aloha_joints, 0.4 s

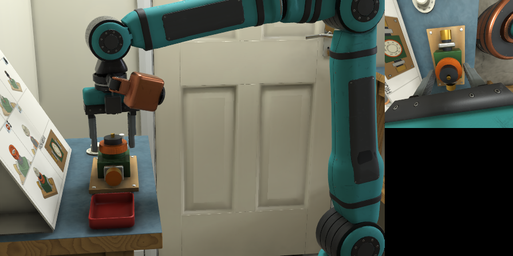R joints -26 0 100 0 80 -89, 601 256 955, 0 -1 -100, -91 -41 0, 68. Camera 245 1360 1344, 16 -94 -30, -99 -16 0
[-0.446, 0.005, 1.745, -0.008, 1.393, -1.546, 0.62]

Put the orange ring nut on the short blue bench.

[-0.443, 0.004, 1.747, 0.001, 1.387, -0.536, 0.62]
